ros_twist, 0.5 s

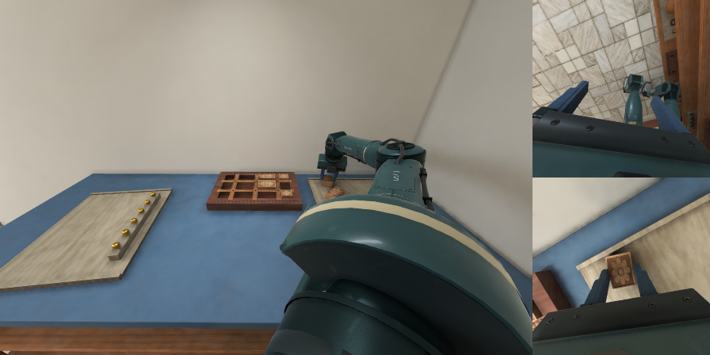R 237 -840 46, 10 -32 -94, -95 -30 0, 42. L 300 280 148, 1 1 -100, 0 -100 -1, 110. Base. Head -57 30. Camera 78 -76 466, 47 -73 -50, -84 -54 0

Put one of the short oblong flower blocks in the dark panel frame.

right_twist: {linear: {x: 0.000, y: 0.000, z: 0.049}, angular: {x: 0.00, y: 0.00, z: 0.00}}
right_gripper: {position: 0.033}
left_twist: {linear: {x: 0.000, y: 0.000, z: 0.000}, angular: {x: 0.00, y: 0.00, z: 0.00}}
left_gripper: {position: 0.110}
cmd_vel: {linear: {x: 0.000, y: 0.000}, angular: {z: 0.000}}
head: {pan: 0.00, tilt: 0.00}
